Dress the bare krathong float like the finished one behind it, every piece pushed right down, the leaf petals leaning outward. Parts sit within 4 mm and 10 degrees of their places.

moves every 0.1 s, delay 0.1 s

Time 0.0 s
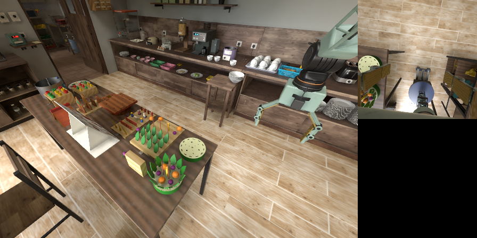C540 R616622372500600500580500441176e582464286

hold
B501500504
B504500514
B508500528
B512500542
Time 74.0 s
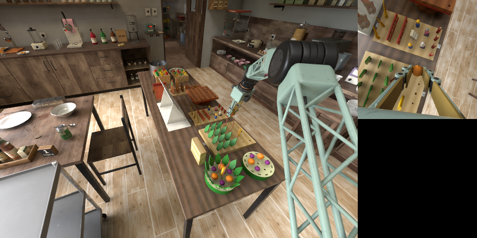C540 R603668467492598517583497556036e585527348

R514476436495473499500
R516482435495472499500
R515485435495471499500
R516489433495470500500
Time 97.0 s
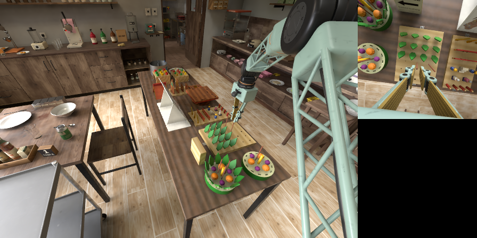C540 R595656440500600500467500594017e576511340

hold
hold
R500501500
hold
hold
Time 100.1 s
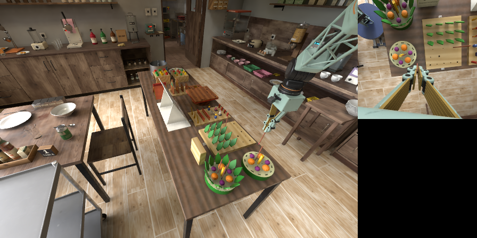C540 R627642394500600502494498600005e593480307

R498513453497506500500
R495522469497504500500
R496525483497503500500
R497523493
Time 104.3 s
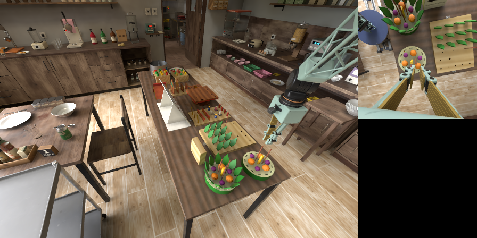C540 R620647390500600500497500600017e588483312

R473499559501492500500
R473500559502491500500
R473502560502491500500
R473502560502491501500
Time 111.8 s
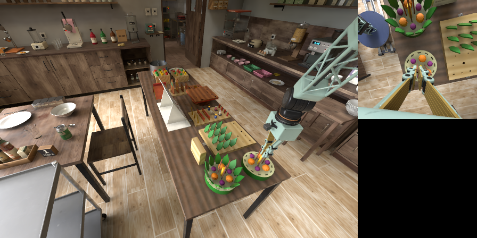C540 R617662372501600500503500600005e591481308

R500500500500500500511
hold
hold
hold
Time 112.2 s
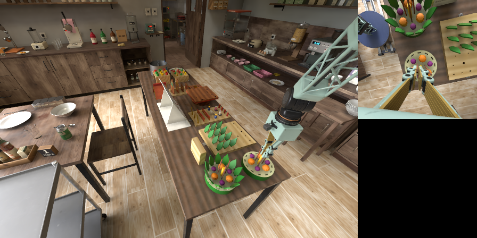C540 R617662371501600500503500600015e591481308

hold
hold
hold
hold
R500488500
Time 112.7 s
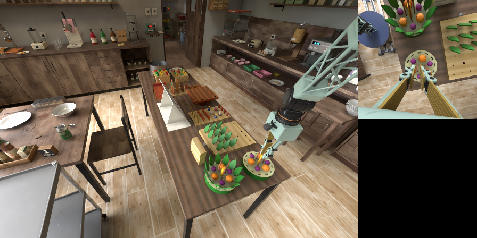C540 R617662371501600500503500600017e591481308

R500476501
R499470502499502500500
R498475507498505501500
R495486519495511503500
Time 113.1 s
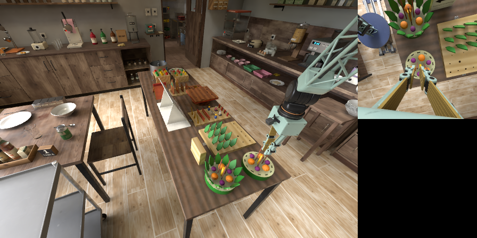C540 R617652373500600499506501600017e589476303

R492496532492516504500
R489509544488522505500
R487515548486526505500
R487518547486527505500
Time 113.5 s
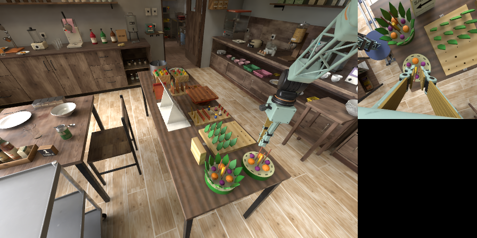C540 R613652388492599485533517593017e590489318

R488519543486526503500
R489517540486526502500
R489517538486524501500
R490518536486522501500
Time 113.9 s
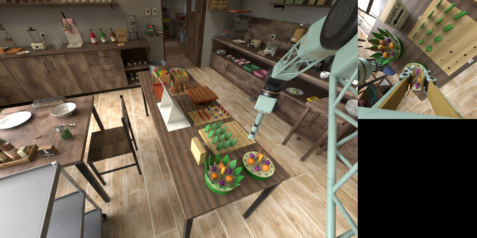C540 R608658405482593469562535570017e593514338

R490518535487520500500
R489519533488519499500
R489518531488517499500
R490518526490514499500
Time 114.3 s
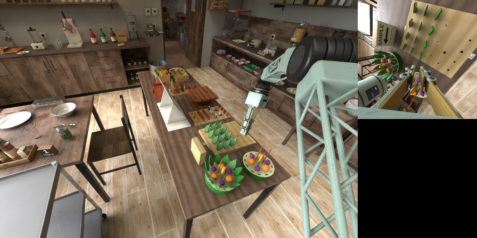C540 R604664419474587458578545543017e595540352

R489520519492511499500
R490519509494508499500
R492517501
R496513496499502501500
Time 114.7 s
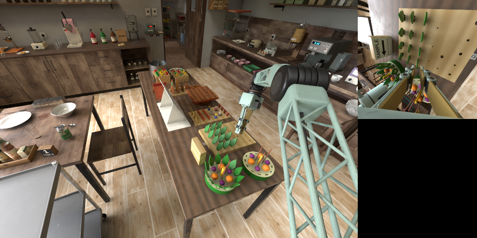C540 R600672423470583453583547530017e594557358

R498506496
R500503499
hold
hold
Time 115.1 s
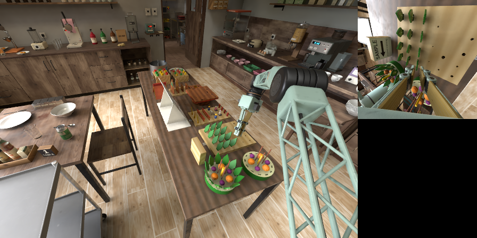C540 R600673422469583453583547529017e595557358

hold
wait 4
R496508494
R493516489
R491519488
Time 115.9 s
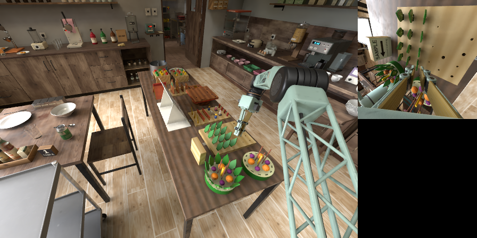C540 R599675421469583453583547529017e594555358

R494515492500500500490
R497509495
R499505497
hold
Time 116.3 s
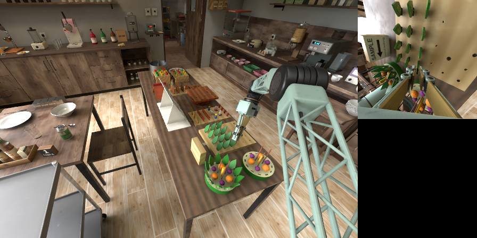C540 R597681418469583453583548529005e594555358

hold
hold
R500490500
R501478499500502499500
R503463495502508496500
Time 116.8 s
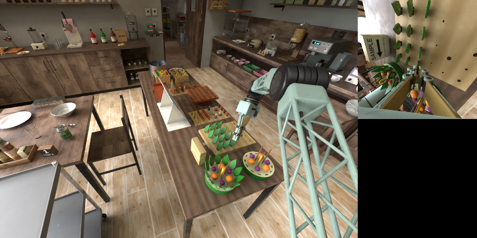C540 R597680417469583453583548529005e594554357

R504457491503514493500
R505458485505518492500
R505464482506519492500
R506467479506519493500
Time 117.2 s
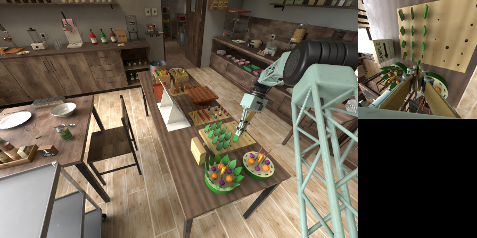C540 R598663413469588464591538513005e594525344

R507468478506521494500
R507470475507523495500
R507471473507524496500
R507472471508526497500
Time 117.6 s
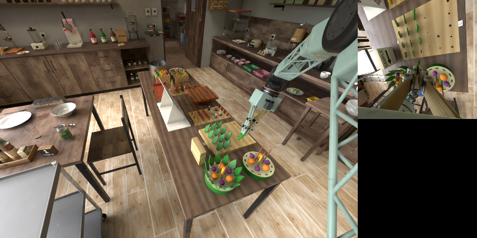C540 R601651403468593483594530487004e595499326

R508473469508528499500
R510473464508530500500
R511474460507533502500
R511478456506535504500
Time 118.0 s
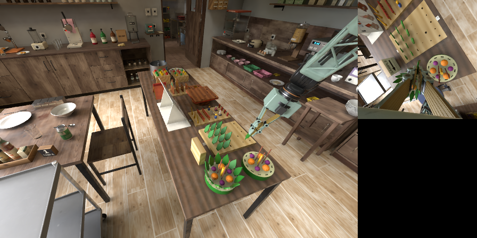C540 R604640390468594508582532454004e595477301

R512484451503536505500
R513494450501535506500
R513506448499535507500
R512517453498533507500
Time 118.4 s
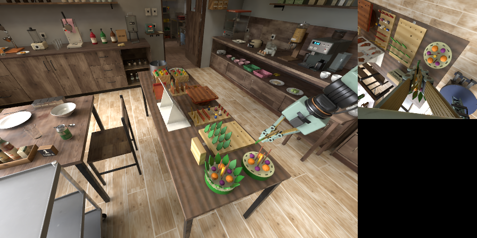C540 R610635370471591531546541422004e596464281

R509527463497529507500
R506532472497524507500
R505535480498520506500
R504534485499518506500
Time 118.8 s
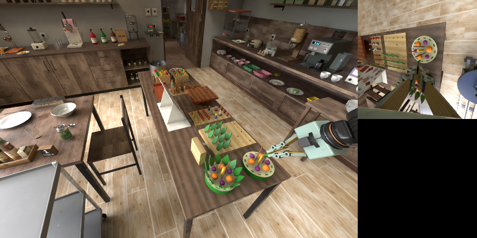C540 R613646355476588540507543410004e603466279

R502535490500516506500
R502536492501515506500
R501534494502513505500
R501530497502511504500
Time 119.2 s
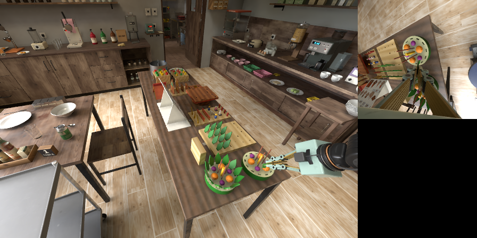C540 R614660351478585547482544412004e614475287

R501523499501506502500
R501518499
R500510500
R500505501
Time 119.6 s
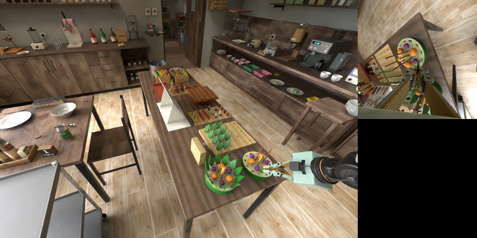C540 R614669350479584550475545414004e620482293

hold
R500501500500501500500
hold
hold
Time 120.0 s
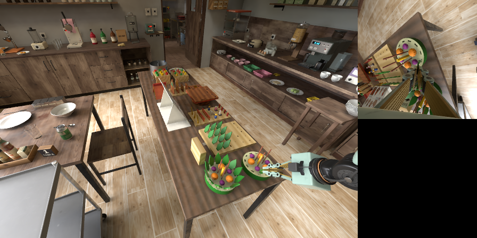C540 R614670351479584550474545414004e620482293

hold
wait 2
R500503500
R500507500
R500510501
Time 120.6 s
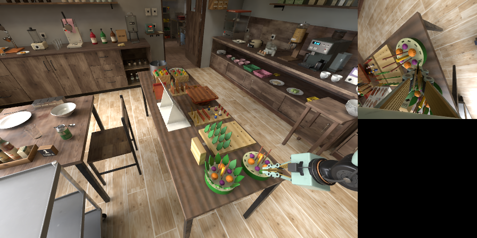C540 R614671351480584550474545414004e620483294

R500510500
R500509500
R500509500
R500509500
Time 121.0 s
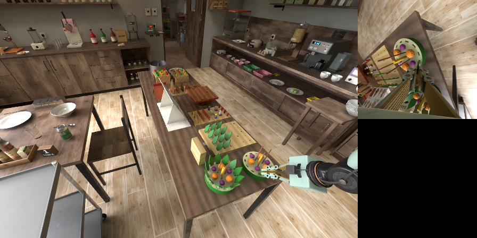C540 R614675351479584550474545414004e623487297

R500507500
hold
hold
hold
R500501500500500500511
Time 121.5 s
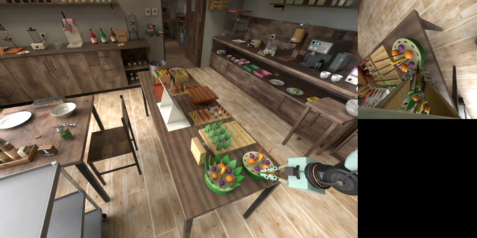C540 R614677351479584550474545414004e624489298

hold
hold
hold
hold
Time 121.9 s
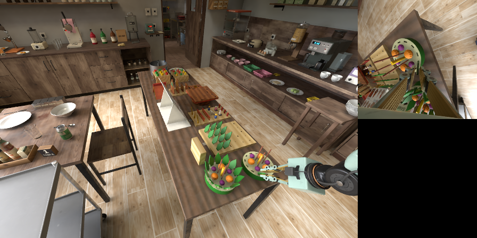C540 R614677351479584550474545414017e624489298

hold
R503490494
R505480489
R505474486500498499500
R501478490499496498500
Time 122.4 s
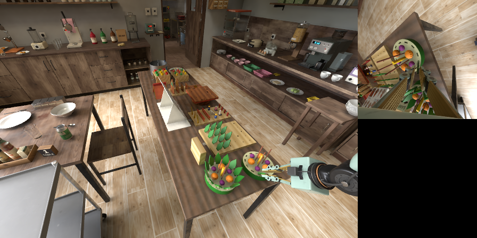C540 R616672348480584550474545415017e622483292

R493483501499492497500
R484485514499488496500
R475489533499480494500
R471490544500473491500
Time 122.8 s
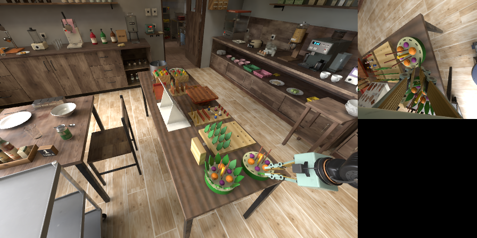C540 R612665350477585547488545412017e613477290

R473493548501469491500
R478494547501469492500
R483495546502469493500
R485496547504468494500
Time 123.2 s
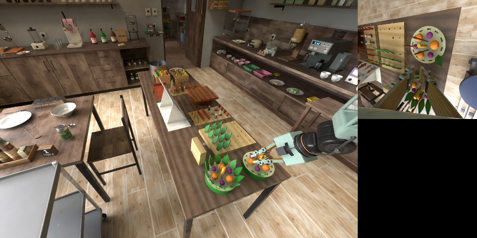C540 R602662369471589535532544416017e602479300

R488497548505466495500
R491498549505465495500
R492499552506464496500
R495500553507463498500
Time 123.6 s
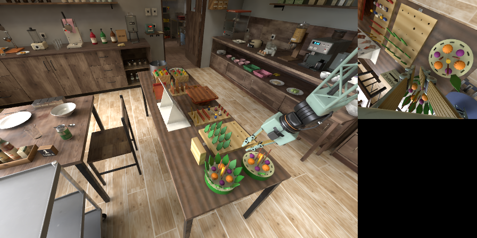C540 R597661389464590522571542443017e599487312

R498502555508463500500
R501505557509464501500
R503509558510466502500
R506514556510469503500
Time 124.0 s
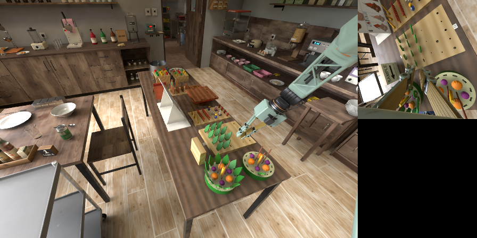C540 R597661412456590508589544491017e601506329

R506518547509475504500
R504522534508482504500
R499523520507489503500
R495519508505495502500
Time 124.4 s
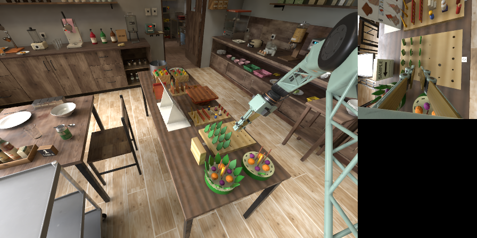C540 R599667428452588499585547523017e604523340

R494512502
R496506500502501500500
hold
hold
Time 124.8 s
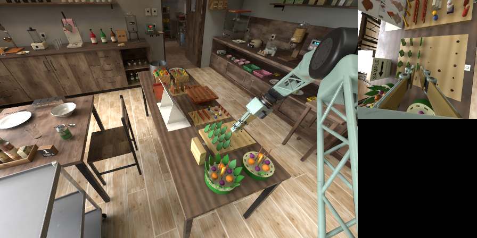C540 R597673430450587500583547529017e604528343

hold
hold
hold
hold
hold
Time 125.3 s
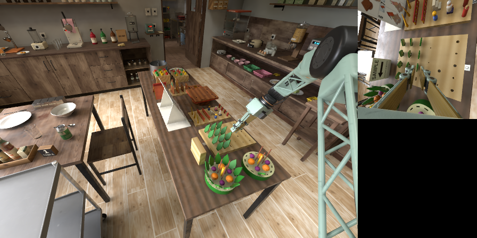C540 R597673430450587501583547529017e604528342

hold
R495509499
R490517499
R488521500
R490516500500500500490
R494509500
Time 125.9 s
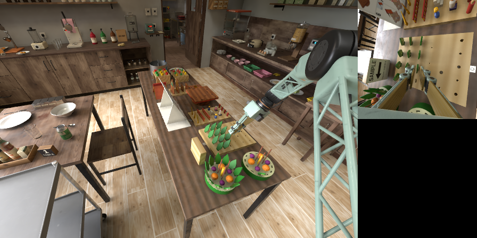C540 R593679430450587501583547529017e603531345

R497505500
hold
hold
hold
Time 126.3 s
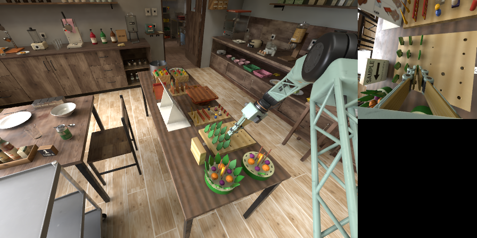C540 R592681430450587501583547529005e602531345

R500490500
R501479500501498499500
R502472497506491497500
R502473493510483494500
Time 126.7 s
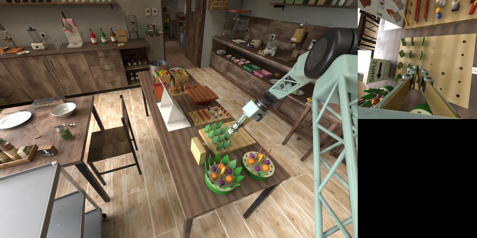C540 R592676430451587501583546531005e602529344

R502477484513476492500
R503479477515471490500
R503484473515468489500
R503488473514467488500
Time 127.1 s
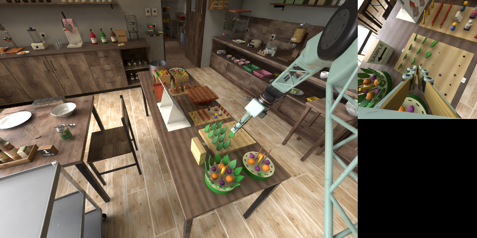C540 R594666421462592505566524571005e596510334

R503491474512466488500
R504492474511465488500
R503494475510465487500
R502495475509465487500
